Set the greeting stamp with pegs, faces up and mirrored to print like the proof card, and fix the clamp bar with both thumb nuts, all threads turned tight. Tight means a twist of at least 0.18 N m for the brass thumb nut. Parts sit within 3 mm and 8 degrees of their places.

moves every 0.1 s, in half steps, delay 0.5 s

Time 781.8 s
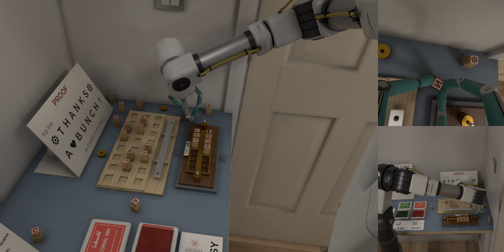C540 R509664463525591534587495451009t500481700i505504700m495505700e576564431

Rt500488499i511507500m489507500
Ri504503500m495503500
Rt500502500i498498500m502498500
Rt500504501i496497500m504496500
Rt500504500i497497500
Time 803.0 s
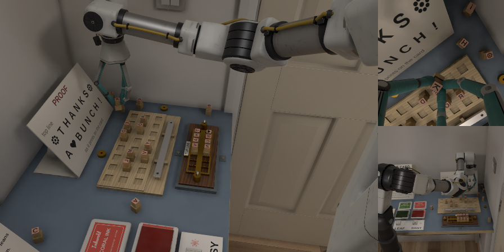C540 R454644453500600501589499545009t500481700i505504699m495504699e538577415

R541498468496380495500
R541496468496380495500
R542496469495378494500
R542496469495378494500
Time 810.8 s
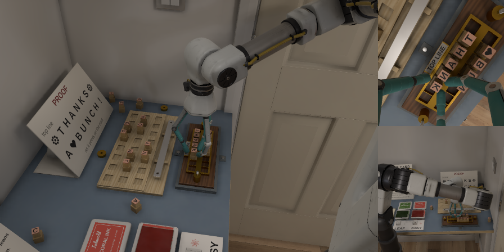C540 R512659415500600497600500491023t500473700i511507699m489507699e596554433

R377496413493540495500e371548478
R378498412493542495500
R377498410493542495500
R378498412492542494500
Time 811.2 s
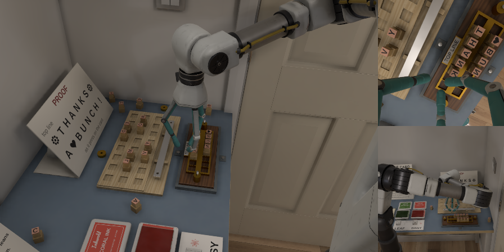C540 R502649408500600495598499480023t500473700i512507699m489507699e588556434

R377496413494542492500
R377496413495542494500
R378498412495542494500
R378498412495540494500
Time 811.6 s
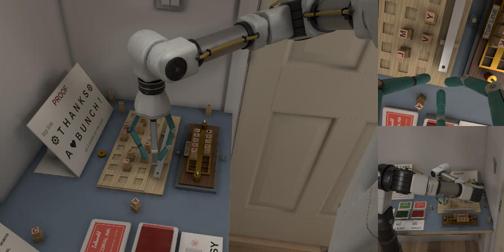C540 R480649393502600490590494457023t500473700i512507699m489506699e565566430

R379498413494540492500
R378498412495542491500
R381502415495540491500
R390510420496538493500
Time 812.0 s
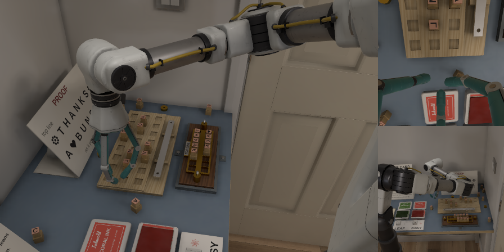C540 R459649378503599485575488435023t500473700i512507699m489506699e542572420

R414524436498530494500
R448536460499518498500
R477538483500508500500
R495526494
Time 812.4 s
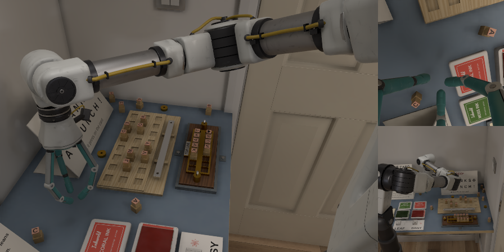C540 R437649363505598480556481419023t500473700i512507699m489506699e521574405

hold
hold
hold
R504510492
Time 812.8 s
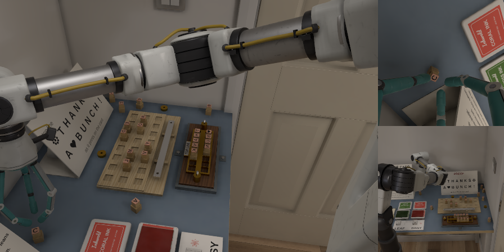C540 R420654350506597477538476411023t500473700i512507699m489506699e506574386

R504524486
R504536486
R504538492500502503500
R502526496
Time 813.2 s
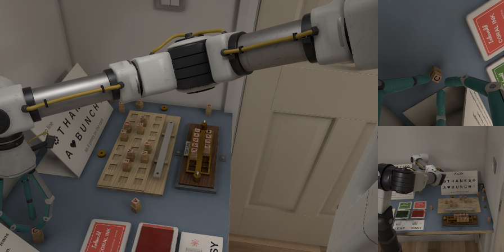C540 R420656350505597477538477410023t500473700i512507699m489506699e506575386

R502512499
R500502497500500500500
hold
hold
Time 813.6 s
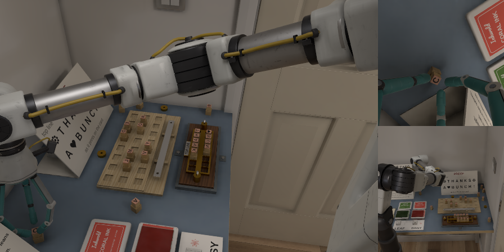C540 R420660349505597477538477411023t500473700i512507699m489506699e506576385

Rt500509500i494496500m506497500
hold
Rm505497500
Rt500505500i497498500m503497500
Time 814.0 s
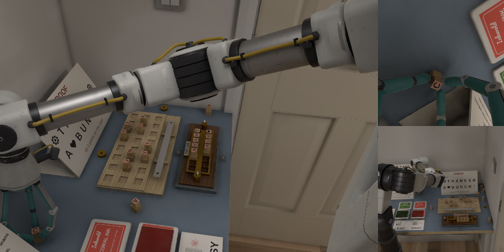C540 R420664349504597476538477410023t500473700i512507699m489506699e506578384

Rt500507499i495496500m505495499
Rt500510498i494495499m506493498
Rt500511496i493493497m507491496
Rt500513495i494493496m507490495
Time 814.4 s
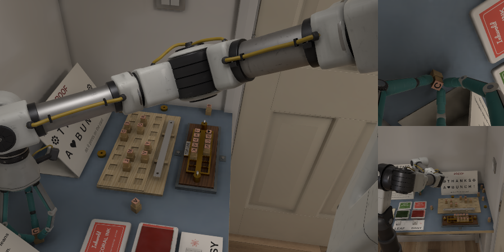C540 R420664349504597476538477410014t500479700i508505700m492505700e506578383

Rt500514494i494492495m508488494
hold
hold
hold
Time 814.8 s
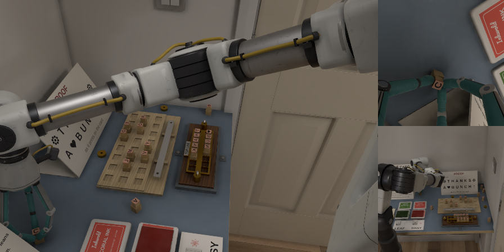C540 R420664349504597477538477410010t500481701i506504701m494505701e506578384

R502474499e498486510
R502450499e497478518
R503418500e497468531
R508404506
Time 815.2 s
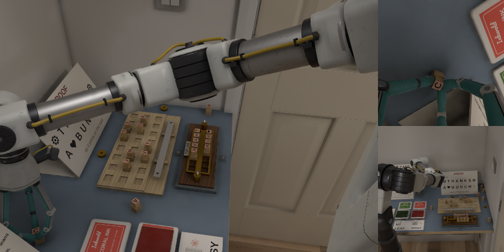C540 R420664349504597477538477410009t500481699i505504699m494504699e506578384

R528408534
R551428564
R576460593
R589482608502504499500
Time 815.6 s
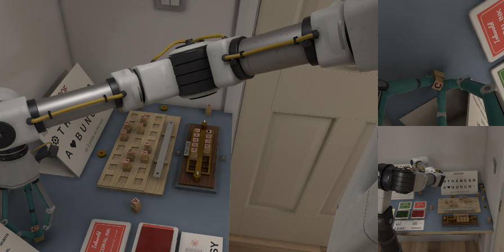C540 R420660349504597477538477410009t500481699i505504699m494504699e506576385

R600494609503514497500
R608496603507530496500
R618496589512550495500
R625498580516570494500
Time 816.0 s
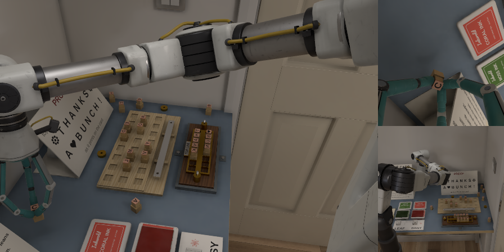C540 R424645354504597477538477410009t500481699i505504699m494504699e510572395

R632498566517588496500e644502564
R636498558518602500500
R637498554517608504500
R639498553516612507500
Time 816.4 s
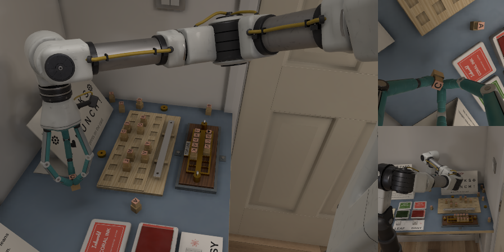C540 R443643375502598479527480406009t500481699i505504699m494504699e534573415

R639498553512612511500
R638498551510612515500
R638498551507612520500
R638498551504612523500
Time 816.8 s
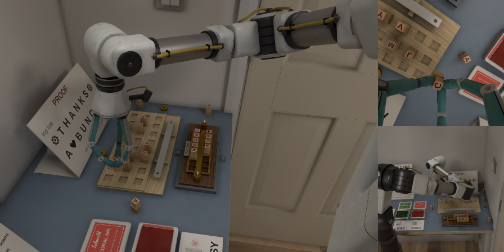C540 R466643389494599491474490404009t500481699i505504699m494504699e560574425

R634502549502608527500
R624510547500598528500
R594530533499576524500
R562550521499550517500
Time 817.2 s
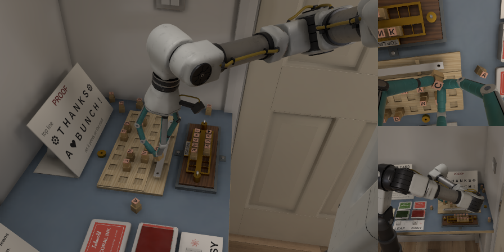C540 R490643400485599506420491441009t500481699i505504699m494504699e589570428

R531560508499526508500
R513554502
R503534497
hold
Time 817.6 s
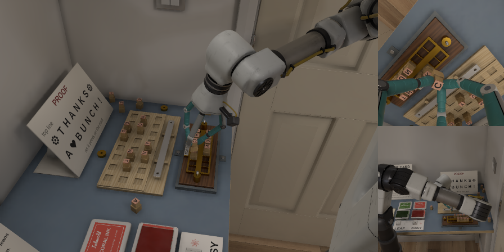C540 R510644409478596518403478494009t500481699i505504699m494504699e609559428

hold
hold
R501502502
R500506506501500502500
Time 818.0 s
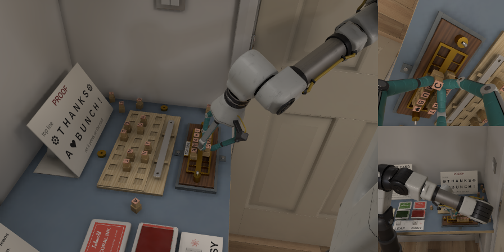C540 R518654412475594523406471516009t500481699i505504699m494504699e616557426

R500508506
R501506502
R500504497
R500504497
R502502496497500500500
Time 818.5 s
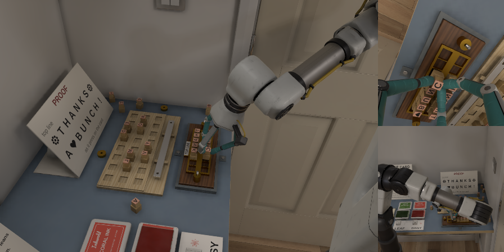C540 R518655412475594523406471516009t500481699i505504699m494504699e616557426

R503500495496500498500
R500500500491500492500
R497500503488500489500
R495500504489500491500
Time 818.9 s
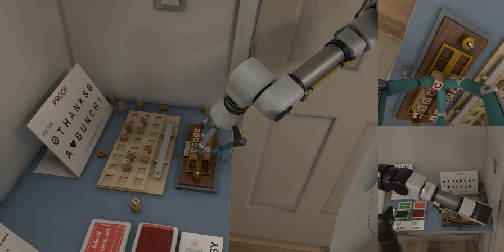C540 R518657413475594523406471516009t500481699i505504699m494504699e616558426

R497498500493500495500
hold
hold
R500498497
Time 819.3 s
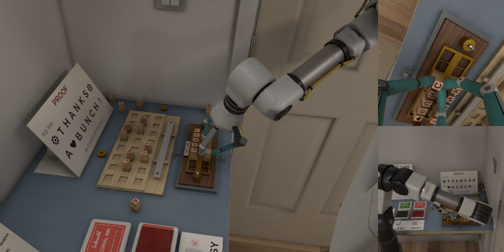C540 R518658413476595521405472516009t500481699i505504699m495504699e616558426

hold
R498500501493500495500
R495502504488500492500
R494506505489500491500
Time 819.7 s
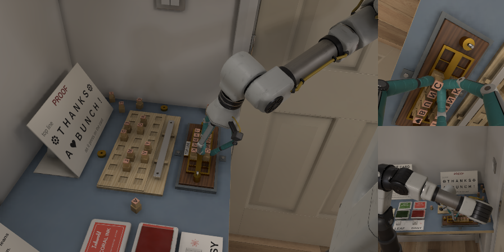C540 R518658413480597516404477518009t500481699i505504699m495504699e614558426

R496508501
hold
hold
hold
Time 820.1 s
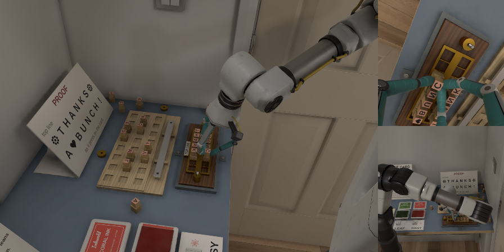C540 R518658413480597515404478518009t500481699i505504699m495504699e614558426

Rt500491500i507504500m495503500
Rt500487500i511506500m492505500
Rt500487500i510506499m488507500
Rt500493500i506504500m493504500
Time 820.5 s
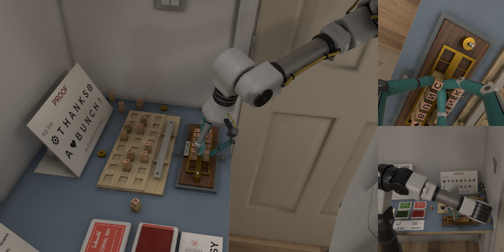C540 R517660414484598510403483519009t500481699i505504699m495504699e612559427

R500498497t500502500i499499500m500499500
Rt500505500i497497501m504497500
Rt500505501i496497501
hold
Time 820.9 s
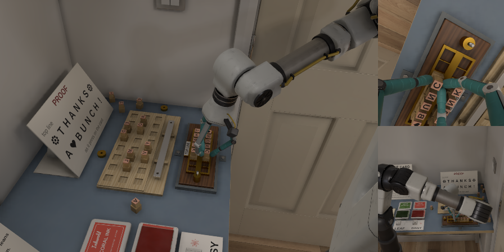C540 R517660414485598510403483519025t500471699i512508699m490507699e612559427

Rm501499501
hold
hold
hold
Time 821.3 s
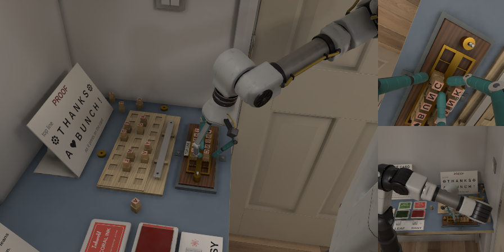C540 R517660414484598510403483519028t500471699i514508699m487508699e612559427

R500476497
R497456503500504500500
R480438522500520500500
R458440546498540501500
R431456577500562503500e454526508
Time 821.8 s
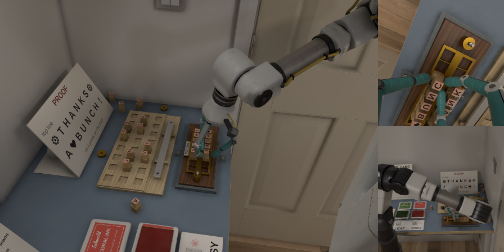C540 R517660414484598510403483519023t500473700i511507699m489507700e612559427

R416478595501578504500e432552503
R406492606502586506500
R406498609504590507500
R406496609505590509500
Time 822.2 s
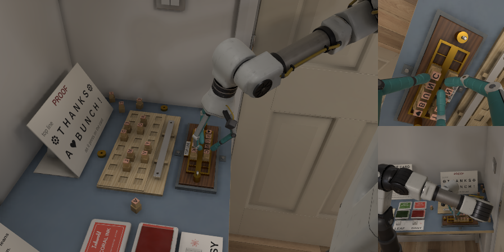C540 R515653416485598511405483525023t500473700i511507699m489507700e612557428

R406496609509590511500
R406496609510590512500
R406498609512588514500e377542478
R406498609511588517500e371530475
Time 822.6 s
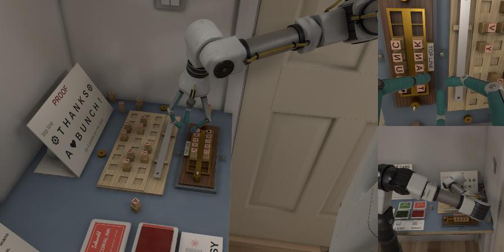C540 R499649437490598518432480570023t500473700i511507699m489507700e597568428

R406498609514586517500e365518470
R414506599516580518500e368512465
R425514587514570517500e377502463
R451528560512548514500
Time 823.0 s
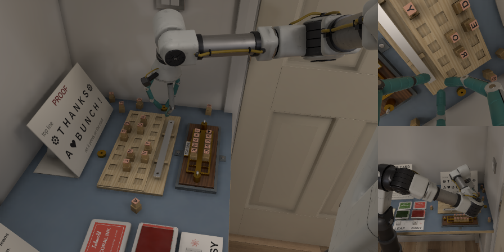C540 R484649454495597525473475593023t500473700i511507699m489507700e582576425

R473536533509526508500
R493530511
hold
hold
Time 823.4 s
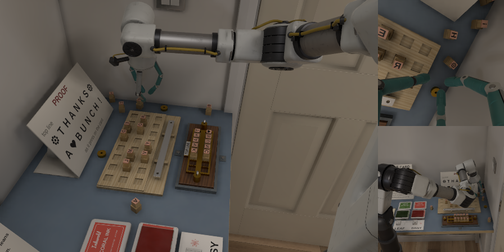C540 R467650475501595532530469590023t500473700i511507699m489507700e552580419

R502498499
hold
hold
R502508509
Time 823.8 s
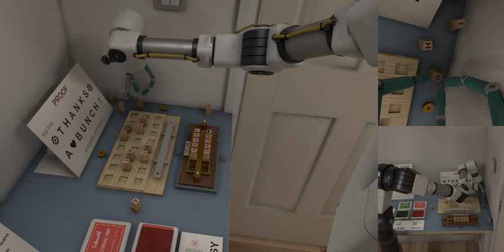C540 R463655480502594535541467585023t500473700i511507699m489507700e545581416

R504522517
R503536516
R501540507
R499528498
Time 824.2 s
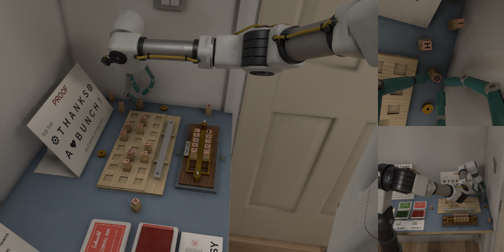C540 R463656480502593535541467585023t500473700i511507699m489507700e546581416

R502512496
hold
R503498497
hold
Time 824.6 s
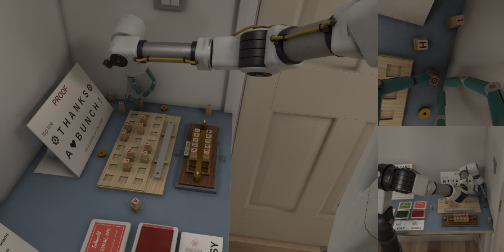C540 R464661483502594535541467585023t500473700i511507699m489507700e543582414

hold
Rt500509500i494496500m506497500
hold
hold
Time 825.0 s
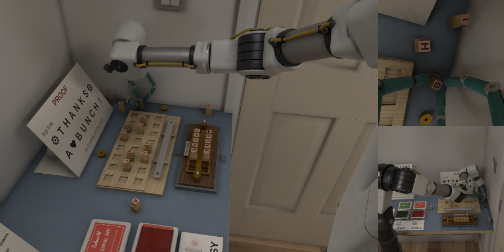C540 R464663483502593535541467585023t500473700i511507699m489507700e543583414

Rt500506499i496497499m502498499
Rt500508499i495495499m502497499
Rt500511498i494494498m503496498
Rt500512497i493492497m503494497
Rt500513496i493490496m504493497
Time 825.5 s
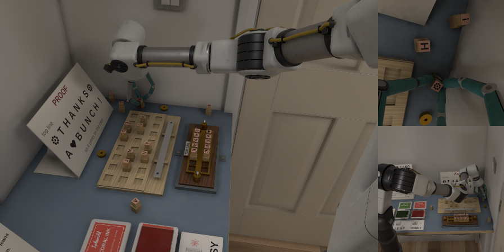C540 R464664483502593536541467585013t500479700i507505700m493505700e543583413

Rt500513495i493488495m505491496
hold
hold
hold
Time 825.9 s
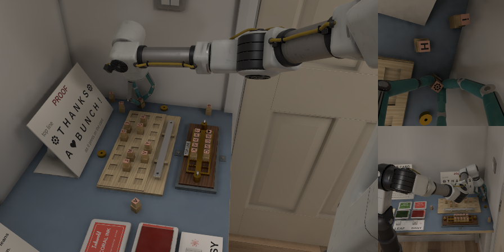C540 R464663483502593536541467585011t500481700i506506700m494505700e543583413

hold
R502472496
R502448496
R503416495498500501500
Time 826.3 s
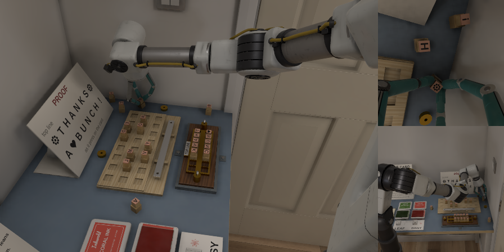C540 R464664483502593536541467585010t500481700i505504700m493503699e543583413

R506400485e523474527
R514408451e543486526
R527430411496500501500
R540462377494500502500
R547480361493500504500
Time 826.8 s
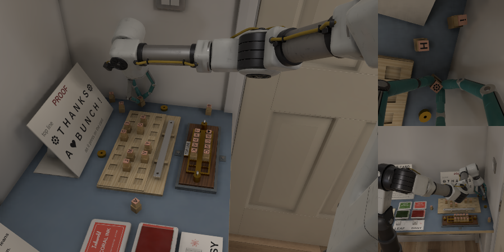C540 R464660483502593536541467585010t500481700i505504700m493503699e544582414

R548494352493500504500
R548498349491500502500e565534487
R548498349491500502500e556530486
R548498349491500502500
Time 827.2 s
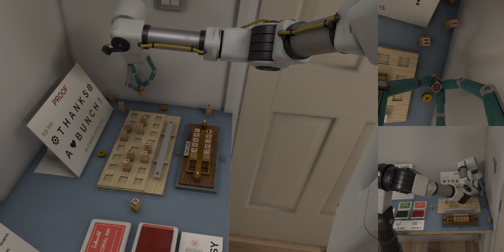C540 R466644473500594534541469586009t500481700i505504699m493503699e555582419

R548500349491502502500
R548500349491502502500
R548500349491502502500
R546498351493500504500e530534467
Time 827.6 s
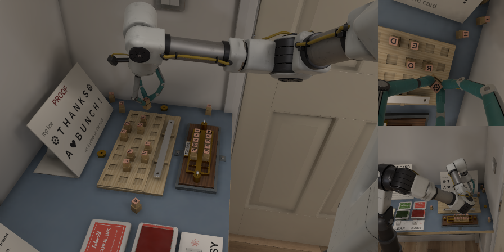C540 R474643448497595531541473587009t500481700i505504699m493503699e568588417

R548498349493500504500e524534464
R546498351494500502500e519536460
R548500352493500501500e514540454
R543506359494500502500e510530465
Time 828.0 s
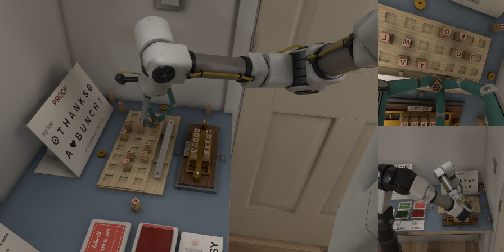C540 R482643425496596527542477588009t500481700i505504699m493503699e574593413

R536526388494500502500e516520476
R526550423e523514483
R515566459e528510487
R506568482497500500500e526506491
